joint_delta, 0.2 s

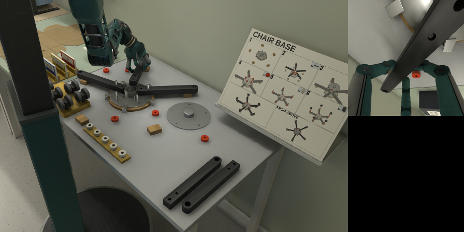R joints -58 17 77 -42 -83 -75, 392 346 848, 20 25 -95, -77 63 1, 39, tips 0 -33 152, 21 12 151, -22 13 151. Torso joints 767. Base. Camera -169 -935 1640, 41 67 -61, 87 -50 4

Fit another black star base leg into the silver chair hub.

R499499500499502503485t500516494i498491498m502490498
